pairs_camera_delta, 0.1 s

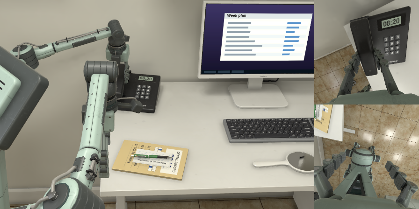R -128 136 1095, -3 85 53, 7 53 -85, 116. L -151 -109 1804, 0 67 74, 99 10 -8, 38. Camera 971, 3 -85 -53

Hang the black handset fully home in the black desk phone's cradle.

R: position x=+0 y=+0 z=+0 | L: position x=+0 y=+5 z=+4 rotation rx=+0.0 ry=+0.1 rz=+0.0 grip=-10
